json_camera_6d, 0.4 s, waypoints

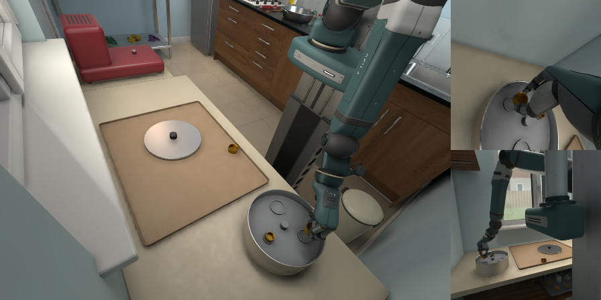R 233 208 554, -14 69 71, -19 69 -70, 15, tips 15 26 125, 16 67 126, 7 44 63. Base. Camera 626, 14 -69 -71
{"arm": {"position": [0.233, 0.208, 0.554], "rotation": [0.973, 0.228, -0.034, -0.186, 0.689, -0.700], "gripper": 0.015, "thumb": [0.015, 0.026, 0.125], "index": [0.016, 0.067, 0.126], "middle": [0.007, 0.044, 0.063]}, "base": [0.000, 0.000, 0.000]}

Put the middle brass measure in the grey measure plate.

{"arm": {"position": [0.231, 0.219, 0.566], "rotation": [0.972, 0.229, -0.046, -0.194, 0.683, -0.704], "gripper": 0.000, "thumb": [0.016, 0.040, 0.121], "index": [0.017, 0.053, 0.122], "middle": [0.007, 0.045, 0.063]}, "base": [0.000, 0.000, 0.000]}
